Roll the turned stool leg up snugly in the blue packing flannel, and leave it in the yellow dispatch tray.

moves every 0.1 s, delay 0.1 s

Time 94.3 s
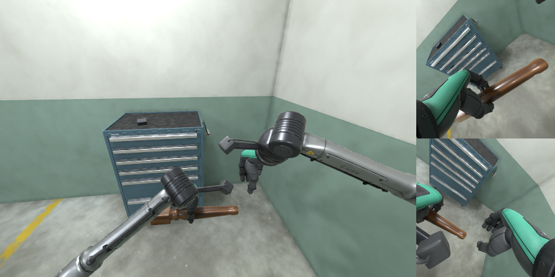C524 R530573337500600501492499600034t515522624i521571625m504571625r488572622l472574609e607551280 L488603337500600500510500400029t515478624i524434625m506433625r490457556l478458551e425589269 E495520

B536500504
B535500503
B533500503
B533500503
Lt504472491 B532500503
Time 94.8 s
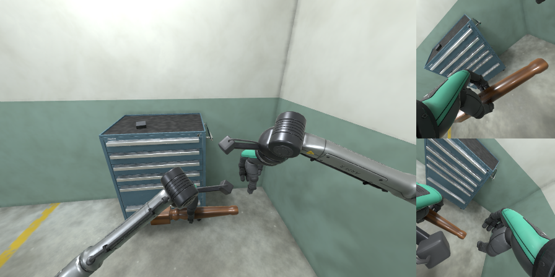C525 R530573337500600501492500600034t515522624i521571625m504571625r488572622l472574609e607551280 L488603337500600500510500400029t515478624i524434625m506433625r490457556l478458551e425589269 E495520

B531500503
B529500503
B528500503
L500499499 B527500503
B526500503
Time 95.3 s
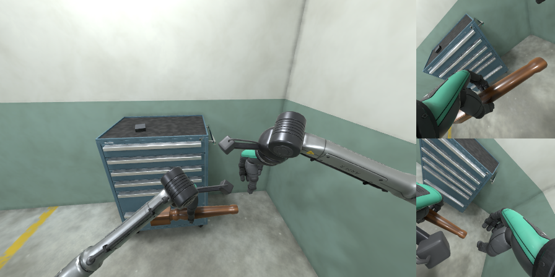C525 R530573337500600500492500600034t515522624i521571625m504571625r488572622l472574609e607551280 L488603337500600500510500400029t516478624i524434625m506433625r490457556l478458551e424589269 E495520

B525500502
B524500502
B522500502
B521500502
B519500502
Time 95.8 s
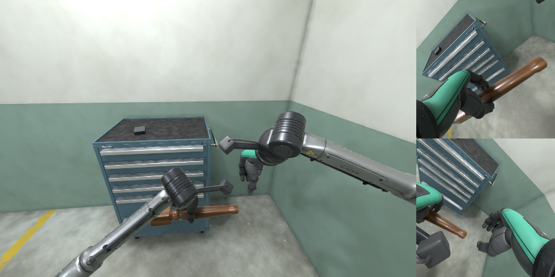C525 R530573337500600500492500600034t515522624i521571625m504571625r488572622l472574609e607551280 L488603337500600500510500400029t516478624i524434625m506433625r490457556l478458551e424589269 E495520

B518500502
B517500502
B515500501
B513500501
B512500501
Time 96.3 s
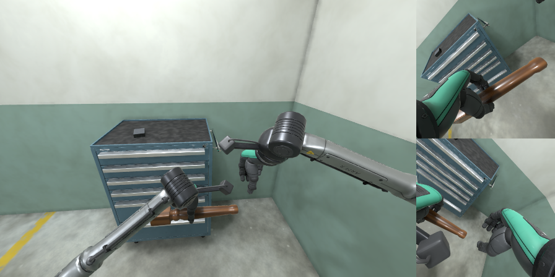C525 R530573337500600500492500600034t515522624i521571625m504571625r488572622l472574609e607551280 L488603337500600500510500400029t516478624i524434625m506433625r490457556l478458551e424589269 E495520

B511500501
B510500501
B508500501
B506500501
B505500501
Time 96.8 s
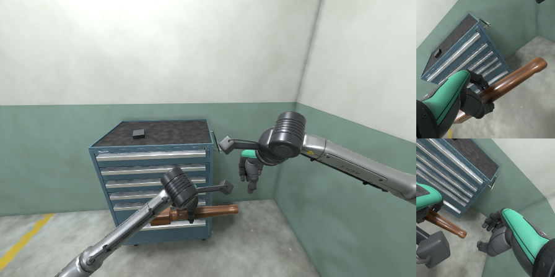C525 R530573337500600500492500600034t515522624i521571625m504571625r488572622l472574609e607551280 L488603337500600500510500400029t516478624i524434625m506433625r490457556l478458551e424589269 E495520

B504500500
hold
B501500501
B502500503
B504500505
